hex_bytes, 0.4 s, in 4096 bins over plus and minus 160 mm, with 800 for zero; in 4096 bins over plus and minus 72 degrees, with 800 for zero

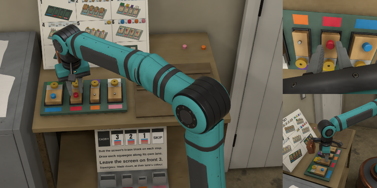R -242 1146 1229, 0 100 0, -94 0 -35, 26. Camera 1211, 0 69 73, 100 1 0

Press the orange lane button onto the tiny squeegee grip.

7CD43F621801801766C42
